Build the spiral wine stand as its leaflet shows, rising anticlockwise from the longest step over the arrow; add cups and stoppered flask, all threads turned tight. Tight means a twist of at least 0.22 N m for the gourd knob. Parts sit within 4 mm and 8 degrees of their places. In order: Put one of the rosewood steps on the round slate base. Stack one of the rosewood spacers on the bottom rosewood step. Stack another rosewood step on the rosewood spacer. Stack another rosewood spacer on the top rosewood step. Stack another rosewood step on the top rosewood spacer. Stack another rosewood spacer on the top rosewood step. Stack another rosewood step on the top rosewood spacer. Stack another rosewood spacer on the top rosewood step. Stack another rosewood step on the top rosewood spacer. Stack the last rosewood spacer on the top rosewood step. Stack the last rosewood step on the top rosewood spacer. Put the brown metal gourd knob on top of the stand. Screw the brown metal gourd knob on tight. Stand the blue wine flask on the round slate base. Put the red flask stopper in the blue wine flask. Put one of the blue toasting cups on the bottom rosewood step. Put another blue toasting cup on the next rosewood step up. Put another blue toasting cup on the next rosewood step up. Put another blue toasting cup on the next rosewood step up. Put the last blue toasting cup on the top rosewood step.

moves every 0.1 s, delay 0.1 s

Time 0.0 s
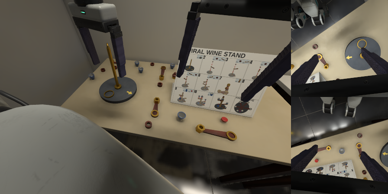C546 R536539297500600500418500557128e584491241 L466551332500600500418500557128e399494301 E536546

hold
E490499
E467497
E434493
E401490
E379487
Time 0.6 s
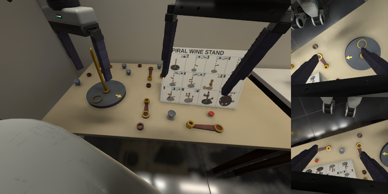C545 R520540303500600500407500537128e579491260 L444551321500600500407500537128e385494275 E522545

E371487
E380488
E403490
E438493
hold
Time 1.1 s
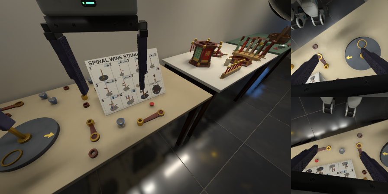C541 R474541300500600500403500476128e547493299 L401553271500600500403500476128e379495199 E487541

hold
hold
hold
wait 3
R500497500e500497500 L500497500e500497500
R500490500e500490500 L500490500e500490500
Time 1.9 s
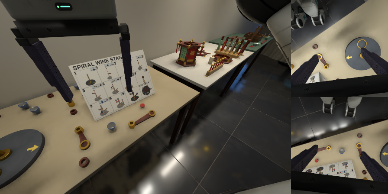C541 R472541299500600500403500474128e545492300 L400553268500600500403500474128e380495197 E486541

R500482500e500483500 L500482500e500482500
R500476500e499478499 L500476500e501478500
R500474500e499477498 L500474500e501477500
R500477500e499478499 L500476500e501478500
R500480500e500480500 L500480500e500480500
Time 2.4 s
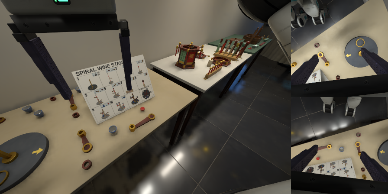C541 R472539299500600500403500474128e545491300 L400551268500600500403500474128e381494197 E486541

R500482500e500481501 L500482500e500481500
R500481500e500481501 L500482500e500481500
R500481500e500480500 L500481500e500480500
R500484500e501481501 L500484500e499482500
R500491500e501487502 L500491500e498488500
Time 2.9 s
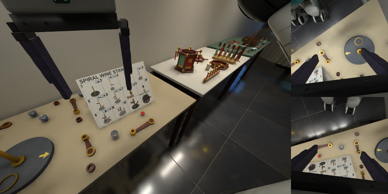C541 R472540299500600500403500474128e545491300 L400551268500600500403500474128e380494197 E486541

hold
hold
hold
hold
hold
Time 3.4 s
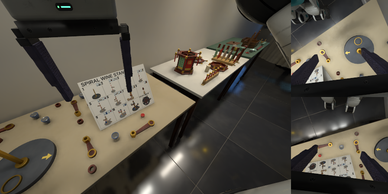C541 R472541299500600500403500474128e545493300 L400553268500600500403500474128e380496197 E486541

hold
R498500498498502502500
R496501495496505504500
R494500492493509506500e510500502
R492499489489512509500e515499502
R490497487486516511500e519502504
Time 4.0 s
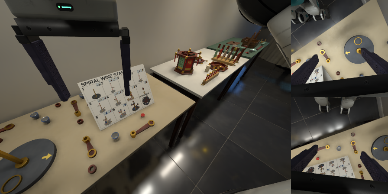C541 R470541296490599490401489487128e549493301 L400553268500600500403500474128e380496197 E486541

R487493484482520512500e522504506
R485488483478523513500e525505506
R483481484474527514500e529506505
R482473486469530514500e533508504
R483465491464533513500e535510504
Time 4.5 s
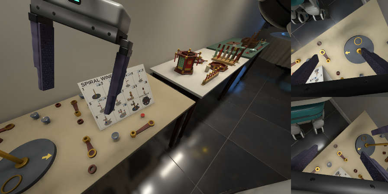C541 R461533287455581462414473543128e564496304 L400553268500600500403500474128e380496197 E486541

R484457500458535512500e537512503
R486450511453537511500e539514500
R491446525449537511500e540515498
R499445539445537510500e541517496
R508449554441536510500e541518493
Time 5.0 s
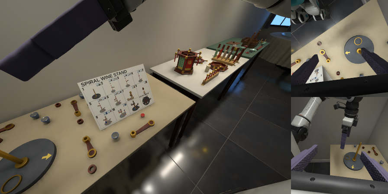C541 R455506296413527460468530590128e585503304 L400553268500600500403500474128e380496197 E486541

R518458567438534511500e540519490
R529469578437532512500e539520488
R539485584436531513500e537521486
R548502584436529515500e535521484
R555518579438527516500e532521483
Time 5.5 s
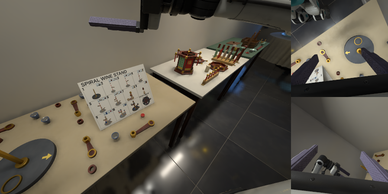C541 R473493339402486516488599510128e606513297 L400553268500600500403500474128e380496197 E486541

R560534571441526516500
R562546560444525516500
R560554546448523516500
R556558532453522515500
R551559521458520514500e517514482
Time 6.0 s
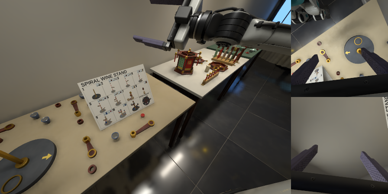C541 R503516368422502562452562438128e620524286 L400553268500600500403500474128e380496197 E486541

R544556511464518512500e514509483
R537549503470516510500
R529542498475513508500
R522533496480510506500
R514523496487507503500
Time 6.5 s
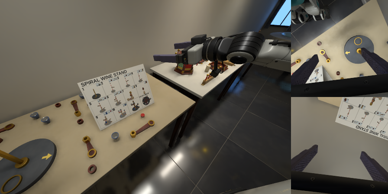C541 R524543371440530574424508435128e626529279 L400553268500600500403500474128e380496197 E486541

R507512497493504501500
hold
R500500500
hold
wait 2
L500500500501500499500
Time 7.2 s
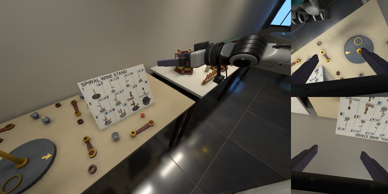C541 R527547370443536574421500439128e627530278 L400553268500600500403500474128e380496197 E486541

L499501501502500498500
L497501503503500496500e498505494
L496501506505501494500e497507491
L495502507507501493500e494513488
L494503510509501492500e493517487
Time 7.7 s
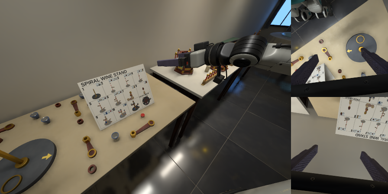C541 R527547370443536574421500439128e627530278 L399553270507600507404509475128e378500192 E486541

L494503512511502490500e492522487
L494504515513503489500e491527487
L495504519515504488500e490530489
L497504523516505488500e490532492
L499505526517506488500e490535497
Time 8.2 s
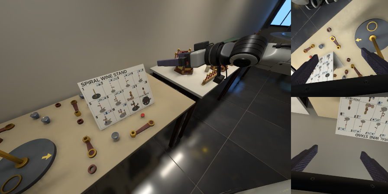C541 R527547370443536574421500439128e627530278 L396556280531590532408536488128e373516186 E486541

L503505530518507489500e490537501
L507503534519508490500e491536506
L511502537520509491500e491535513
L516500540520510492500
L521498543520510493500e493532526
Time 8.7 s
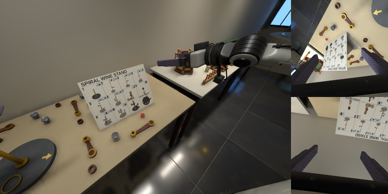C541 R527547370443536574421500439128e627530278 L399557297552568552416551517128e368536192 E486541

L526497544519510495500e495527530
L531494544519511497500e497519533
L536492542518511499500e499513537
L539491539517510501500e501509538
L540491537517510503500e502501535
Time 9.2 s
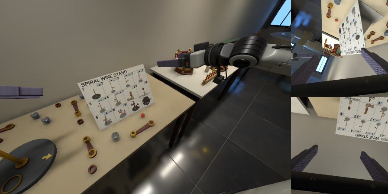C541 R527547370443536574421500439128e627530278 L418554323569543558428542554128e367547212 E486541

L540491533516509504500e504497536
L539491529514508505500e505494533
L538492525513508506500e506492530
L534492522512507507500e507491528
L530494518511506507500e507487525
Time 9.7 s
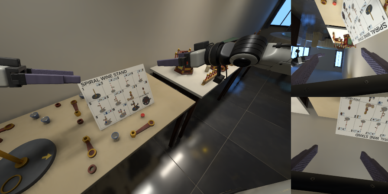C541 R527547370443536574421500439128e627530278 L440549339575536556436517575128e370544231 E486541

L525496514509505506500e506487519
L520496511507503505500e505488515
L516497508506503505500e504492512
L511498505504502504500e504494508
L506499504502501502500e502496504
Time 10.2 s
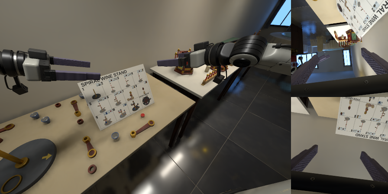C541 R527547370443536574421500439128e627530278 L450547345575536555441502581128e372538239 E486541

hold
hold
hold
E508502
E530505
E561510
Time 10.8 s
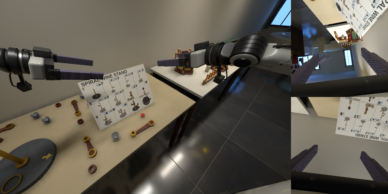C541 R529547370444536575420500440128e628530276 L453547346576536554442500582128e373537242 E487541

E587514
E595515
E581513
E551508
hold
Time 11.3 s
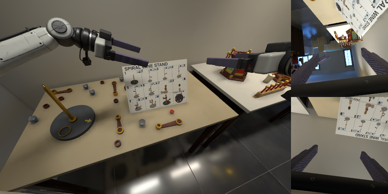C546 R588546344483536592402500481128e636528216 L509546356592536515484500599128e392536297 E513546

hold
hold
hold
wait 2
B500500501
B500500506
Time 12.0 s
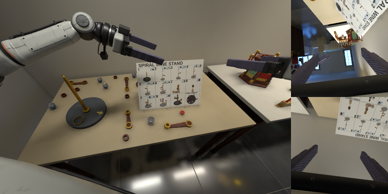C546 R591546341485536592401500484128e635528212 L513546356592536512487500599128e394536301 E514546

B500500515
L500500500 B500500526
L499500500 B500500536
R499500501 B500500545
L499500500 B500500553
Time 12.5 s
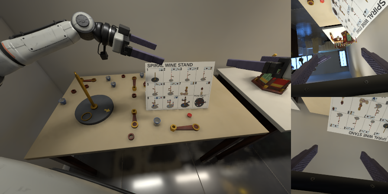C546 R591546341485536592401500484128e635528209 L513546356592537512487500599128e395536303 E514546

L499500500 B500500560
R499499500 B500500567
L499500500 B500500572
R499500500 B500500575
B500500576
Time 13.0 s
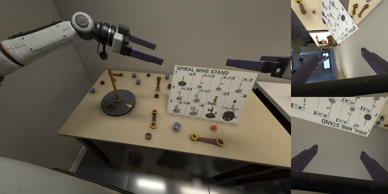C546 R591546341485536592401500484128e635528208 L513546356592536512487500599128e396536304 E514546

R500500500 B500500577
B500500577
B500500576
B500500572
B500500567
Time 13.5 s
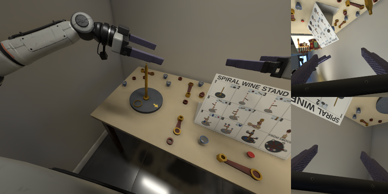C546 R591546341485536592401500484128e635528209 L513546356592536512487500599128e396536303 E514546

B500500561
B500500554
R501500499 B500500546
L501500500 B500500537
B500500528
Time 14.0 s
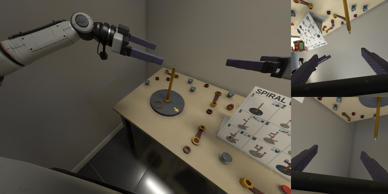C546 R591546341485536592401500484128e635528211 L513546356592536512487500599128e395536302 E514546

B500500518
R501500499 L502500499
B507500501
B521500500
L500501503500500500500 B537500500
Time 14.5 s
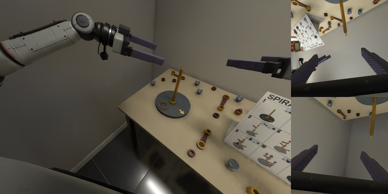C546 R591545341485536592401500484128e635528211 L513545356592536512487500599128e393536300 E514546

L500503505 B548500500
B554500500
B554500500
B548500500
B538500500
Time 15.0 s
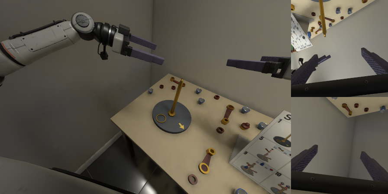C546 R591546341485537592401500484128e635528212 L513546355592536512487500599128e394536300 E514546

B524500500
B509500499
B500500491
B498500477
R502500499 L502500500 B499500462
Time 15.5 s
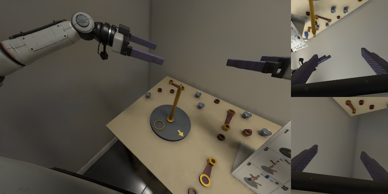C546 R591545341485536592401500484128e635528212 L513545356592536512487500599128e394536301 E514546

B500500449
B500500440
L501499499 B501500433
R501500499 B501500430
B500500431
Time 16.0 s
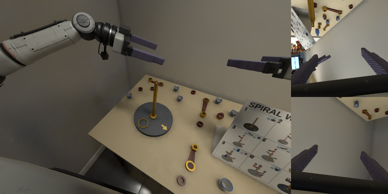C546 R592546341485536592401500484128e635528215 L514546355592536512487500599128e392536298 E514546

B500500435
R499499499 L499500499 B500500443
B500500454
R499500501 B500500467
L498500500 B500500481
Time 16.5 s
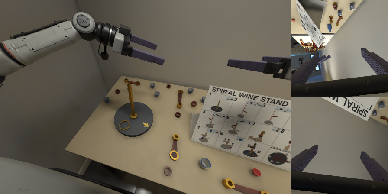C546 R592546341485536592401500484128e635528213 L514546355592536512487500599128e393536300 E514546

R498500501
hold
R499500501
L500500500
hold
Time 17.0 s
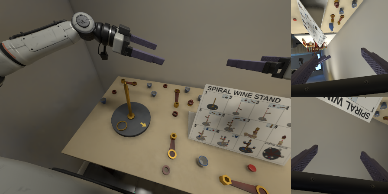C546 R591546341485536592401500484128e635528212 L513546355592536512487500599128e394536301 E514546

hold
hold
L515501504500497503460
L531504508499493506460
L541512509498490509460
L542522511498488511500e536470516
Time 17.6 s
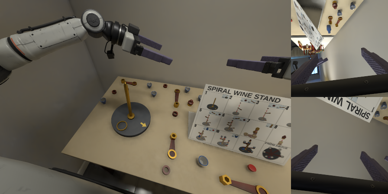C546 R591546341485536592401500484128e635528212 L527550359586546521476500597096e402530306 E514546

L537533511497487511460e539470514
L531541509497487511460e539475511
L525546508497487510476e540480509
L520549507496488510500e541487508
L516551505495489510500e540495507
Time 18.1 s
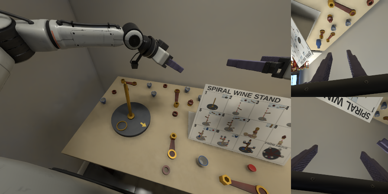C546 R591546341485536592401500484128e635528212 L542574363569564535455500589043e424518313 E514546

L514553505495489509500e540501506
L513554504496489508500e540510506
L513553504495489508500e541514504
L513552503495489508500
L513551503495489508500
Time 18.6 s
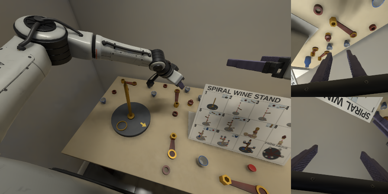C546 R591545341485536592401500484128e635528212 L549603366550577540438500578043e447524315 E514546

L512552503495490507500
L510551502495491506500
L507543501496494505500e529525494
L504533500498496503500e521518494
L502518500
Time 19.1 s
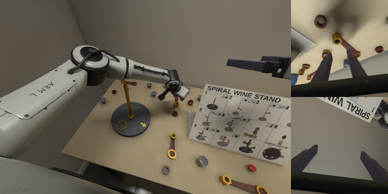C546 R591545341485536592401500484128e635528212 L553625367538584539428500570043e464539313 E514546

hold
hold
hold
L500508500
L500515500499500500500
L500518500
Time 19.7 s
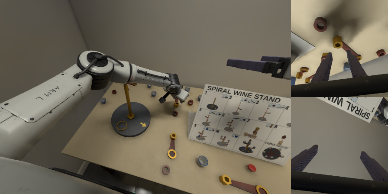C546 R591546341485536592401500484128e635528212 L554629367538584539428500570043e465542312 E514546

L501517499
L501515499
L500511500
L499506501
hold
